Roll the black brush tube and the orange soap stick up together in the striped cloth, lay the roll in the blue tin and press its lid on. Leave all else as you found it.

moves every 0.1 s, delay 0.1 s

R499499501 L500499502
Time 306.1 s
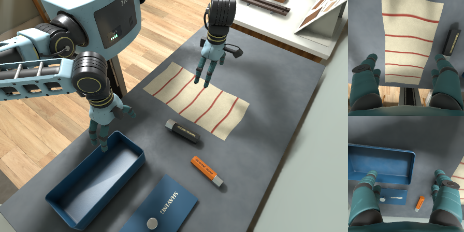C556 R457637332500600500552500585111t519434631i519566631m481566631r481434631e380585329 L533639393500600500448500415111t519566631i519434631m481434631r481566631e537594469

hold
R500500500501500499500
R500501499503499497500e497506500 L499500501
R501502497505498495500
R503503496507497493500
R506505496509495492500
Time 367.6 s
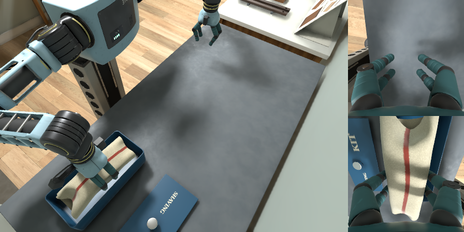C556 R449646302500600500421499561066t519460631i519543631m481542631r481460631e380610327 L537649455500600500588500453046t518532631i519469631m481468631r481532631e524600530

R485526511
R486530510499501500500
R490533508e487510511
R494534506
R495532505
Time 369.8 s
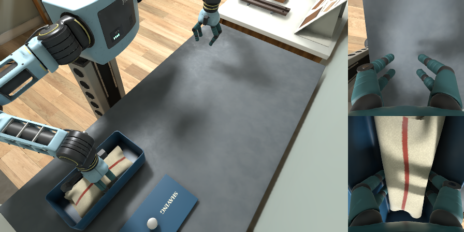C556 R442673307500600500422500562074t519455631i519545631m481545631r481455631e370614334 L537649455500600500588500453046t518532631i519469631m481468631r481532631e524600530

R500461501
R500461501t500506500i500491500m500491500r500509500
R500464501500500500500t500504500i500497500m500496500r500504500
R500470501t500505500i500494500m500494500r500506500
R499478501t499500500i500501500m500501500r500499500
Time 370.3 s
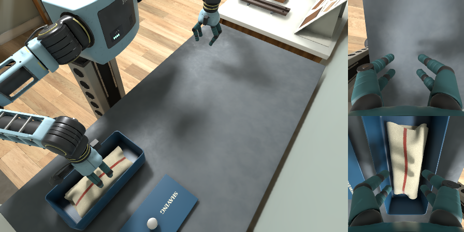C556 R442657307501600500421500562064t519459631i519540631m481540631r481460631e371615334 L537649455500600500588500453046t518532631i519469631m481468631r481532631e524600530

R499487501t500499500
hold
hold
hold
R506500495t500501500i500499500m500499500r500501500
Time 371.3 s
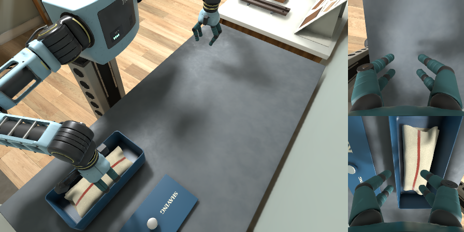C556 R450654300500600501421499562056t519464631i519536631m481537631r481464631e378611328 L537649455500600500588500453046t518532631i519469631m481468631r481532631e524600530

R538502471t500502500i500497500m500497500r500503500
R539502470t500507500i500491499m500490499r500509499
R539502470t500502500i500497500m500497500r500503500
R539501471t500507499i500490498m500490498r500510498
R537502473t500502500i500498500m500497500r500503500
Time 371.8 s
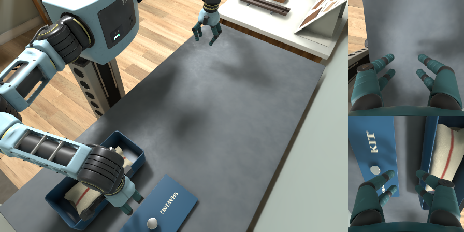C556 R466655288500600501421499562042t519470631i519528631m481528631r481472631e396603319 L537649455500600500588500453046t518532631i519469631m481468631r481532631e523600530

R534502475t500506499i500492499m500491498r500508499
R528504479t500501500i500499500m500498500r500501500e539492497
R523506483t500505499i500492499m500492499r500507499e534493499
R519513485t500501501i500500501m500500501r500501501
R518520486t500504499i500494499m500494499r500507499
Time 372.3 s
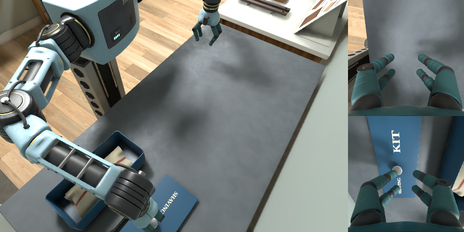C556 R481657277500600501421499562027t519476630i519520630m481519630r481480630e415598317 L537649455500600500588500453046t518532631i519469631m481468631r481532631e523600530

R513524490t500500501i500500501m500501501r500500501
R507522495i500503501m500504501r500496501
R502514499
hold
R499501501
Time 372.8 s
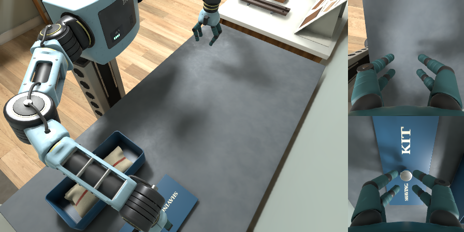C556 R485665273500600501421499562028t519477631i519521631m481521631r481479631e423600317 L537649455500600500588500453046t518532631i519469631m481468631r481532631e523600530

hold
hold
R499507501t500501500r500501500
R499515502i500499500m500499500
R499520502t500504499i500494499m500494499r500507499
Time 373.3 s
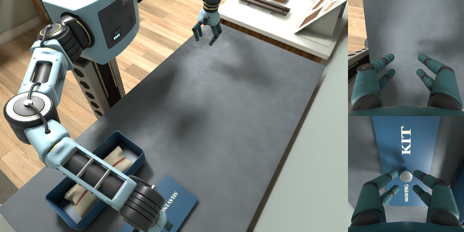C556 R485666273500600500421500562029t519477631i519522631m481523631r481477631e423601317 L537649455500600500588500453046t518532631i519469631m481468631r481532631e523600530

R499519501t500501500i500499500m500499500r500501500
R499513501i500501500m500501500r500499500
hold
hold
Rt500505500i500496500m500496500r500504500
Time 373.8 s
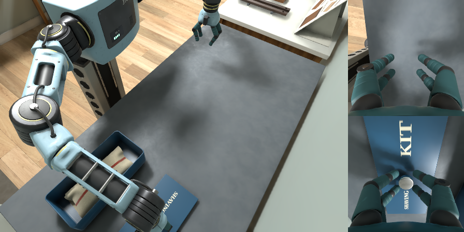C556 R485674273500600500421500562026t519479631i519521631m481521631r481479631e424603317 L537649455500600500588500453046t518532631i519469631m481468631r481532631e523600530

hold
Rt500505500
Rt500505500i500496500m500496500r500504500
Rt500505500i500496500m500496500r500504500
Rt500505500i500496500m500496500r500504500
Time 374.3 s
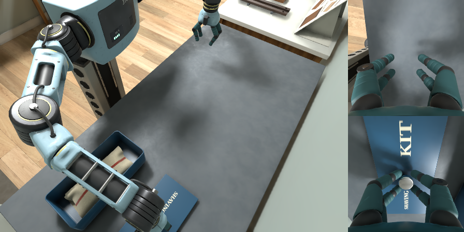C556 R485674273500600500421500562015t519485631i519517631m481517631r481484631e424603317 L537649455500600500588500453046t518532631i519469631m481468631r481532631e523600530

Rt500505500i500496500m500496500r500504500
Rt499500500i500496500m500496500r500504500
Rt500499500i500496500m500501500r500499500
Rt500505498i500495498m500495498r500505498
Rt500513495i500485493m500484493r500516493
Rt500518491i500477487m500475487r500525487
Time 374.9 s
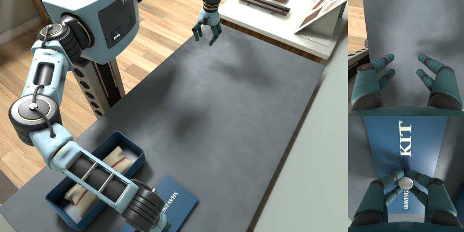C556 R485674273500600500421500562005t519490631i519511631m481514631r481487631e424603317 L536649455500600500588500453046t518532631i519469631m481468631r481532631e523600530

Rt500515493i500480489m500477488
Rt499513493i500480489m500477488r500522488
Rr500522488
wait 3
R500489501
R500479501
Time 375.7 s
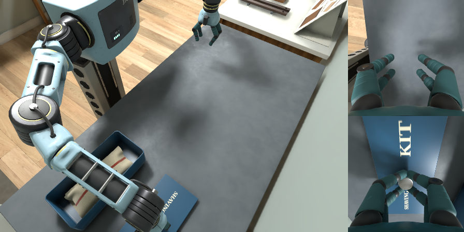C556 R485674273500600500421500562000t520496628i519508629m481510630r481489630e424603317 L537649455500600500588500453046t518532631i519469631m481468631r481532631e523600530

R500465501
R498457502
R494452506t499513494i500478488m500476487r500525487
R487454511500500501500t499513493i500478487r500525486
R475465521
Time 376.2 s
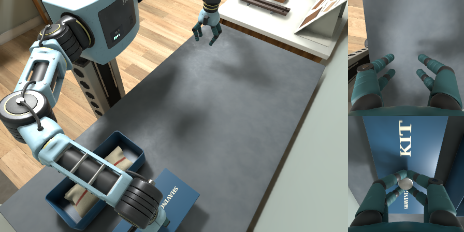C556 R484658274501600500421501562000t520496629i519508629m481510629r481490630e421599317 L537649455500600500588500453046t518532631i519469631m481468631r481532631e523600530

R463478530r500525486
R454490537
R450496541
R449499542
R449500542
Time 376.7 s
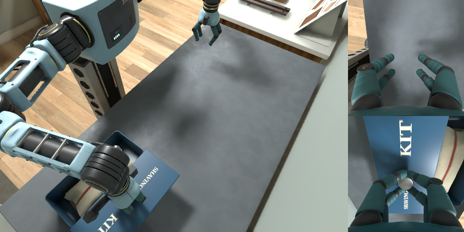C556 R470650286500600499421501562000t520496628i519508629m481509629r481490630e400601318 L536649455500600500588500453046t518532631i519469631m481468631r481532631e523600530

R450500541501500501500e451526522
R453500540
R459501535
R467503528
R477507520
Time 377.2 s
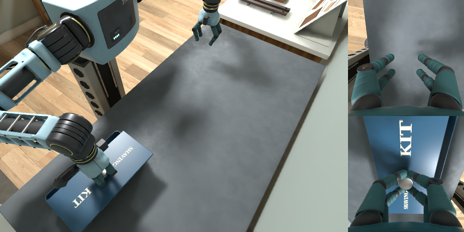C556 R447651304501600499421501562000t520496628i519508629m481509629r481490630e378612328 L536649455500600500588500453046t518532631i519469631m481468631r481532631e524600530

R485510513
R492508507
hold
hold
hold
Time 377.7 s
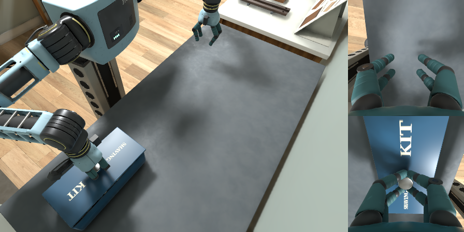C556 R442654308500600500421500562000t520496628i519508629m481509629r481490630e372615333 L537649455500600500588500453046t518532631i519469631m481468631r481532631e524600530

R499500502
R499502502
R499503502500499500500
R500503502
R500503501
R499503501
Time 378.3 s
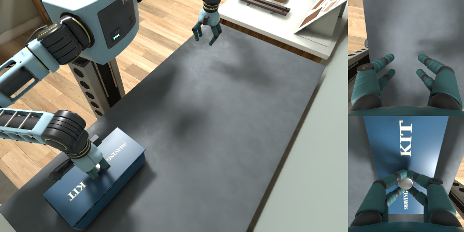C556 R442655308500600500421500561000t520496628i519508629m481509629r481490630e372615333 L536649455500600500588500453046t518532631i519469631m481468631r481532631e524600530

R498502500
R498501499
R497501498
R497501498
R497501498
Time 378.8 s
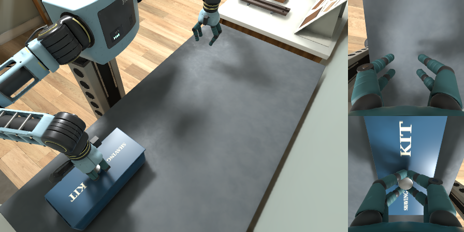C556 R442656308500600500421500561000t520496628i519508629m481509629r481490630e372615333 L537649455500600500588500453046t518532631i519469631m481468631r481532631e524600530

R497502498e501503500
hold
hold
hold
hold
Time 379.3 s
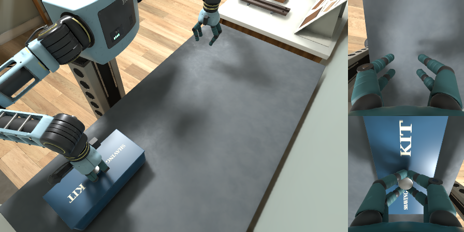C556 R442656307500600500421500561000t520496628i519508629m481508629r481490630e371616334 L537649455500600500588500453046t518532631i519469631m481468631r481532631e524600530

R499502501
R500504501
R500507501
R500509501
R500509501
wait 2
R499505501
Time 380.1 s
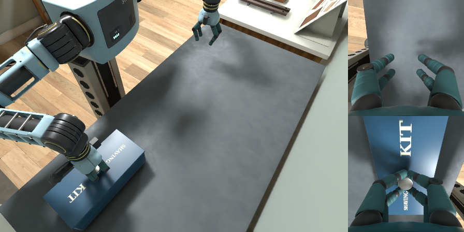C556 R442657307500600499421500561000t520496628i519508629m481508629r481490630e371616333 L536649455500600500588500453046t518532631i519469631m481468631r481532631e524600530

R499501501
R499498501
R500496501
R500496501
hold
hold
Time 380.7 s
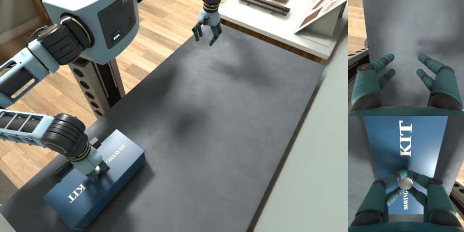C556 R442656307500600500421500561000t520496628i519508629m481508629r481490630e371616333 L537649455500600500588500453046t518532631i519469631m481468631r481532631e524600530

R499498502
R499500502
Rt499505497i500487493m500486492r500516492
Rt499490502i500504500m500504500r500498499
Rt499479503i500517502m500516502r500485501
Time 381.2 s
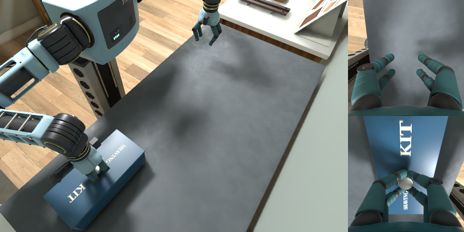C556 R442656307500600500421500561000t520495628i519508629m481509629r481490630e371616334 L536649455500600500588500453046t518532631i519469631m481468631r481532631e524600530

Rt499478503i500519502m500518502r500484501
Rt499481501i500519501m500518501r500484501
Rt499494500i500508501m500508501r500492501
Rt499500500i500502500m500502500r500498500
Rm500499500
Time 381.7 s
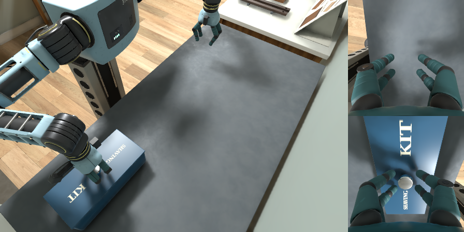C556 R442656307500600500421500561039t519472631i519528631m481527631r481473631e371615334 L537649455500600500588500453046t518532631i519469631m481468631r481532631e524600530

R499499501
R499498501i500499500m500499500r500501500
hold
hold
R500499500
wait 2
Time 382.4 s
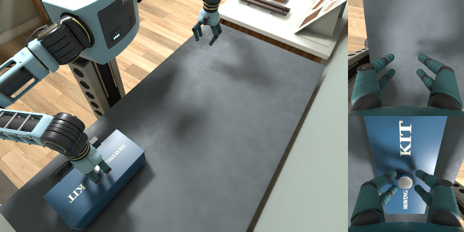C556 R442656307500600500421500561036t518474631i519526631m481526631r481474631e371615333 L537649455500600500588500453046t518532631i519469631m481468631r481532631e524600530

R499488501t500499500i500501500m500501500r500499500
R498477502499501500500t500497500i500503500m500503500r500497500
R495469504
R491469508t500496500i500505500m500505500r500495500e497492501
R484471513t500497500e492491506
